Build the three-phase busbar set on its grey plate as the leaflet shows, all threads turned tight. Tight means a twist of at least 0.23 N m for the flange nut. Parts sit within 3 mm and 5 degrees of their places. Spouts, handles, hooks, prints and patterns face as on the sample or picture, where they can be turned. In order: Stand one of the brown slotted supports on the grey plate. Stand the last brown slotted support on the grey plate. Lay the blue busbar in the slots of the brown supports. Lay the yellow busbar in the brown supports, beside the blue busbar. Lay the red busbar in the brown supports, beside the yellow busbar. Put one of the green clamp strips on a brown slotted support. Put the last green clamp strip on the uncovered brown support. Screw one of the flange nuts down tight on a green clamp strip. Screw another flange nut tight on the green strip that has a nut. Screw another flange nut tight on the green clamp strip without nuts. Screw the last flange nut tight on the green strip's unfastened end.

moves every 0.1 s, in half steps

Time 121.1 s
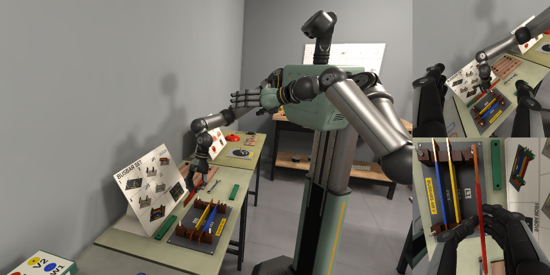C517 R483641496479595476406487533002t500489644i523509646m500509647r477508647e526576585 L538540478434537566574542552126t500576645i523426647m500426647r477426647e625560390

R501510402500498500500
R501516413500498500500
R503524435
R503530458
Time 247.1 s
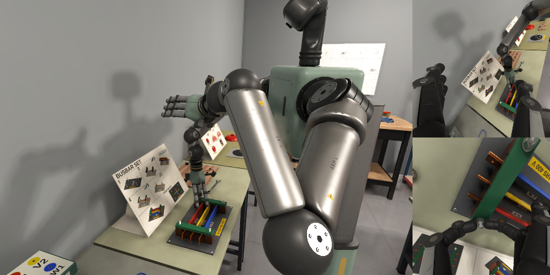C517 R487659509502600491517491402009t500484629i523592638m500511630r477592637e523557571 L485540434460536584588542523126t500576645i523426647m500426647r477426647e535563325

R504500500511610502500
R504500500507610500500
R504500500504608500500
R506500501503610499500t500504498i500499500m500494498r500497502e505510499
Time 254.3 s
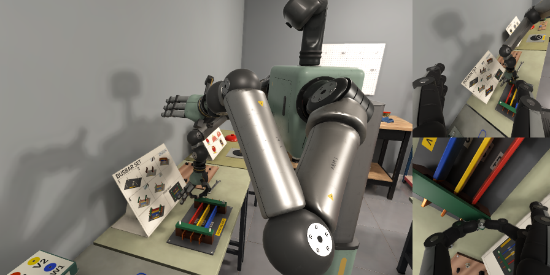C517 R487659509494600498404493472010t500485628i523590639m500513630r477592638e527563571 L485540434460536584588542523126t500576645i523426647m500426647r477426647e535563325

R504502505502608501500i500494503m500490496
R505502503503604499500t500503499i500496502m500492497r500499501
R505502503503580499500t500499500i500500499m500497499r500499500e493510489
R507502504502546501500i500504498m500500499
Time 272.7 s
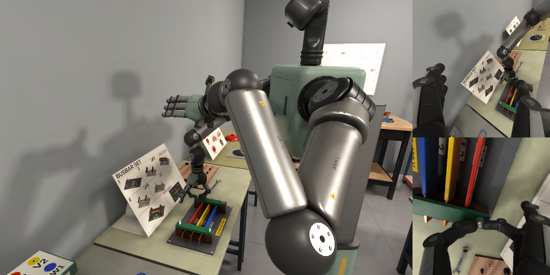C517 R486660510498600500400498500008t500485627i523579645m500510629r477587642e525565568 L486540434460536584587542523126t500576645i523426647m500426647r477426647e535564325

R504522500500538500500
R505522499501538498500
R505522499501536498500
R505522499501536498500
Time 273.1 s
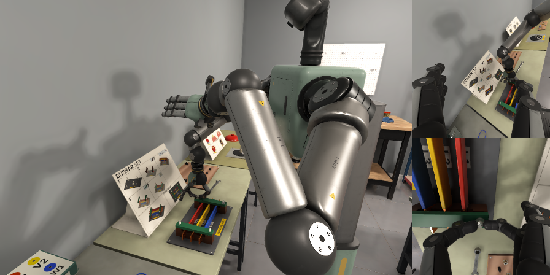C517 R486660510498600500403498526008t500485626i523579645m500511628r477587641e526566568 L486540434460536584588542523126t500576645i523426647m500426647r477426647e535564325

R505522499500538500500
R505522499500530500500
hold
hold
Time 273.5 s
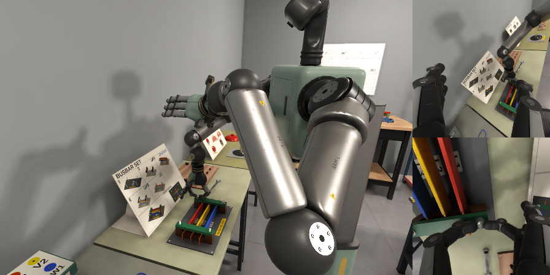C517 R486660510498600500408498540008t500485626i523578645m500511628r477587641e526567568 L486540434460536584587542523126t500576645i523426647m500426647r477426647e535563325

Rt500517491i500499500m500473482
R504518498t500509496m500485493r500501499
R504514498501502498500t500499500i500501500m500499500r500501500
R504508498i500501500
R504502498m500500501r500501499
R504496498t500498501m500501502
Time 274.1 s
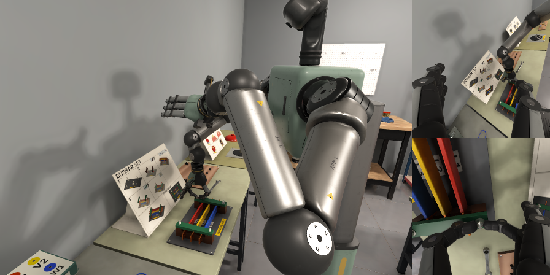C517 R486660510498600500408498540009t500484626i523579645m500511628r477586642e526567567 L485540435460537584588542523126t500576645i523426647m500426647r477426647e535563325

R503494499m500502501
R503494499t500494501i500503499m500506501r500503499
R503494499t500495501i500513493m500508501r500509494
Rt500496502i500514492r500511492
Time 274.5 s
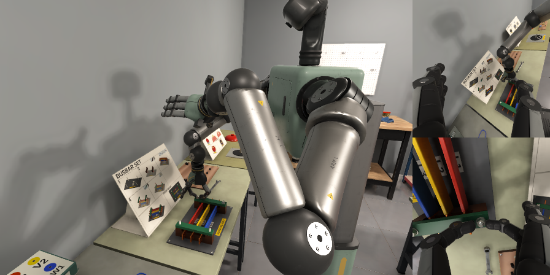C517 R486659510498600500409498541018t500480627i523583643m500516629r477590639e526567568 L485540434460537584588542523126t500576645i523426647m500426647r477426647e535563325

Rt500499502i500512492m500504501r500510492
Ri500510493m500501501
Rt500500501i500510492r500507494
R503496499i500508493r500507494
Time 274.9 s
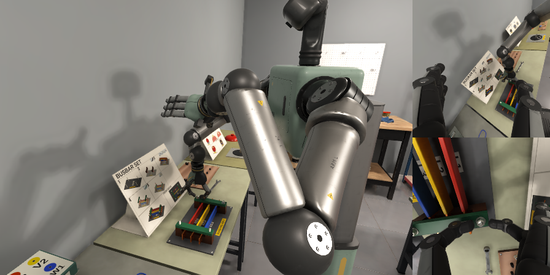C517 R486659510498600500409498541023t500479629i523598633m500520631r477597634e526567568 L485540435460537584588542523126t500576645i523426647m500426647r477426647e535563325

R503476499e486480504
R502454501500498500500i500504496r500504496e478460510
R499442506500490500500i500504496e477448512
R500444512500480500500i500504496r500501499e480444514
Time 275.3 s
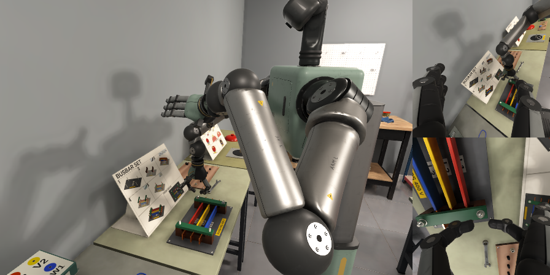C517 R486651510498600500407498538023t500479629i523599633m500520631r477600631e523560570 L485540435460537584588542523126t500576645i523426647m500426647r477426647e535563325

R500456521500462500500e486440517
R501472531501446498500r500503498e496454519
R499482538501434498500r500504497e510472519
R498490543500426500500r500502498e518478522
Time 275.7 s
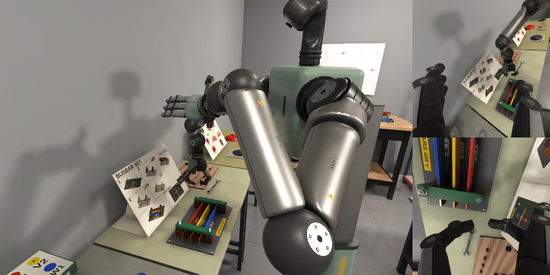C517 R486645516498600501400498502023t500479629i523598633m500520631r477602630e523550574 L485540435460536584588542523126t500576645i523426647m500426647r477426647e535563325

R498494543498422499500i500504496
R500498544499422497500
R500498544500422500500r500502498
R498498543500422500500i500507494
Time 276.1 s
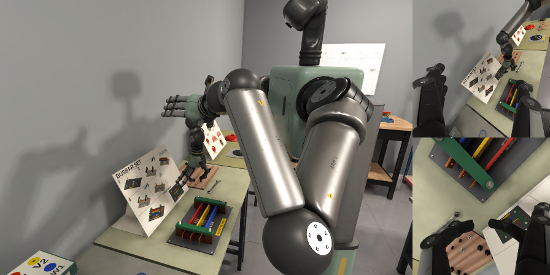C517 R485644526499600500416499446023t500479629i523598633m500520631r477600631e528546579 L485540435460537584588542523126t500576645i523426647m500426647r477426647e535563325

R498498543500420500500
R498498543500420500500i500504496
R500500544500422500500
R500500544500422500500
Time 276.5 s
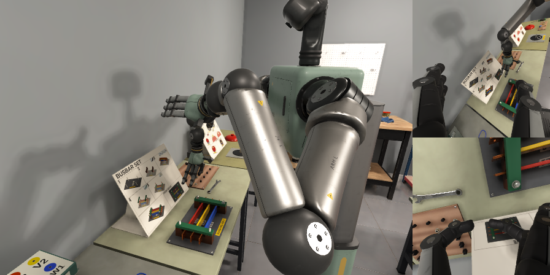C517 R485644535499600500461500408023t500479629i523601631m500520631r477600631e533543583 L485540435460537584588542523126t500576645i523426647m500426647r477426647e535563325

R500498544500420500500i500503497e511484509
R499498541500420500500i500504496e509484508
R498498543500422500500i500504496e513484510
R501498542500422500500i500504496e516492509
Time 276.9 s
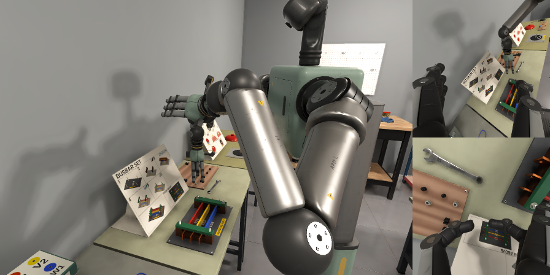C517 R484644545499600500518500402023t500479629i523599632m500520631r477601631e536539585 L485540435460537584588542523126t500576645i523426647m500426647r477426647e535563325

R500498544500420500500i500504496e516494509
R501500542500420500500i500504496e510494506
R498498543500420500500e509492505
R498498543500422500500e513496505
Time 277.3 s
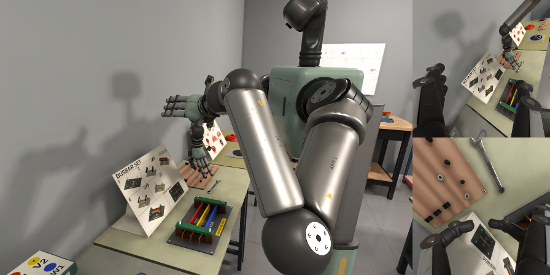C517 R484644554499600500571501429023t500479629i523599633m500520631r477601631e540537587 L485540435460537584588542523126t500576645i523426647m500426647r477426647e535563325

R499498541500422500500e513498505
R501498542500420500500i500504496e507492504
R498496543500420500500
R498496543500422500500
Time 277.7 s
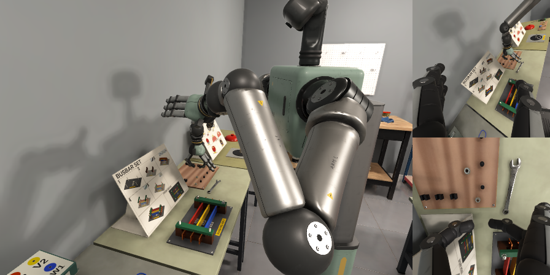C517 R483644564499600500598501481023t500479629i523598633m500520631r477601631e543536589 L485540435460537584588542523126t500576645i523426647m500426647r477426647e535563325

R501498542500420500500
R501498542500420500500i500504496
R501498542500420500500
R498498543500420500500
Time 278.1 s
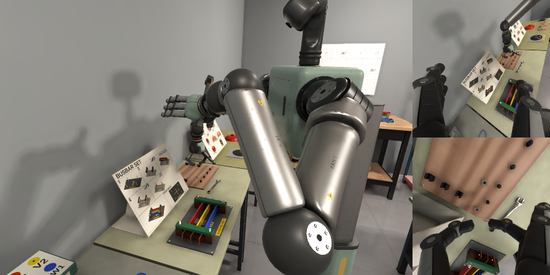C517 R483644573499600500592500539023t500479629i523598633m500520631r477601631e545535590 L485540435460537584588542523126t500576645i523426647m500426647r477426647e535563325

R499502541500422500500
R499508541500422500500i500504496
R500520539500426500500
R501532535500434500500i500506494
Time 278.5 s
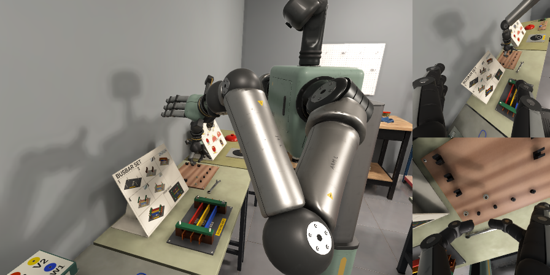C517 R482646583500600500557500582023t500479629i523598633m500520631r477601631e544535589 L485540435460537584588542523126t500576645i523426647m500426647r477426647e535563325

R500550528500446500500e470512488
R502564520500460500500
R499562513502474501500i500504496
R504552505502488501500
